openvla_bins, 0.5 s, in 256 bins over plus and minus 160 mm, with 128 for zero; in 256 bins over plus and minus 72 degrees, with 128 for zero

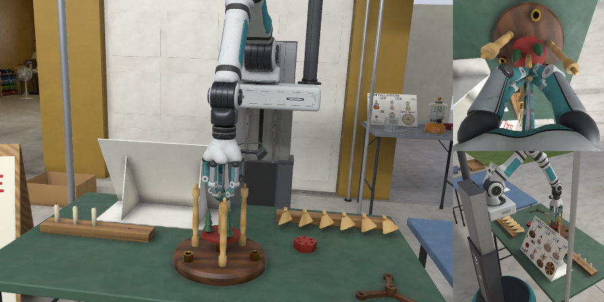R -11 112 1058, -3 98 22, -92 6 -39, 9, tips 0 -13 146, 12 -4 146, 7 10 146, -7 10 146, -12 -4 146. Base. Camera 529, 3 -97 -22

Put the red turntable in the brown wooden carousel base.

127 139 130 128 128 128 38 128 128 128 128 127 127 128 129 129 128 128 128 127 127 129 128 128 128
